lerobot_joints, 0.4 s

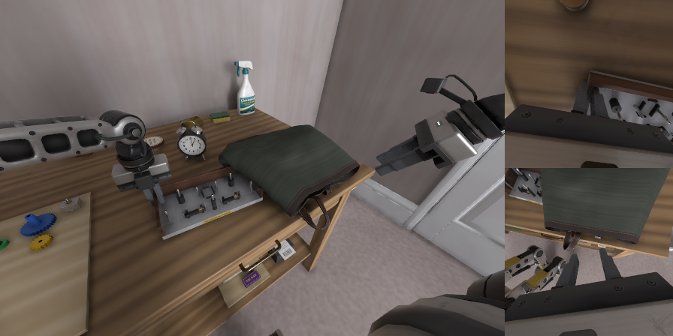R joints 94 122 -77 124 116 -75 -31, 287 -420 946, 47 33 -82, 56 -83 0, 39. L joints 99 15 -110 71 -76 77 -123, 524 67 811, -1 0 -100, 6 -100 0, 8. Torso joints 291. Base. Head -24 38. Camera 119 -35 1176, 72 -32 -62, -41 -91 0
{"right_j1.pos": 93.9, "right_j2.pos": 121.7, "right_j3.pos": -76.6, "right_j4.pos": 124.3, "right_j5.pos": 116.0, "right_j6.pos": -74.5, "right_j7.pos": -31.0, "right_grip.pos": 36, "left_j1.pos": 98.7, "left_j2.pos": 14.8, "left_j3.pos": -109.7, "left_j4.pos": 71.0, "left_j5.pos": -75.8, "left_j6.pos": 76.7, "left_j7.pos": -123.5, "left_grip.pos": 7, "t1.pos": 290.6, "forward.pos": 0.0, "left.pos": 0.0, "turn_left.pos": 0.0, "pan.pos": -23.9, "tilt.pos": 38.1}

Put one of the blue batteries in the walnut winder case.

{"right_j1.pos": 90.5, "right_j2.pos": 119.5, "right_j3.pos": -76.1, "right_j4.pos": 132.2, "right_j5.pos": 107.0, "right_j6.pos": -71.0, "right_j7.pos": -12.5, "right_grip.pos": 36, "left_j1.pos": 98.9, "left_j2.pos": 15.0, "left_j3.pos": -109.6, "left_j4.pos": 71.3, "left_j5.pos": -75.9, "left_j6.pos": 76.7, "left_j7.pos": -123.6, "left_grip.pos": 0, "t1.pos": 290.1, "forward.pos": 0.0, "left.pos": 0.0, "turn_left.pos": 0.0, "pan.pos": -23.9, "tilt.pos": 38.1}
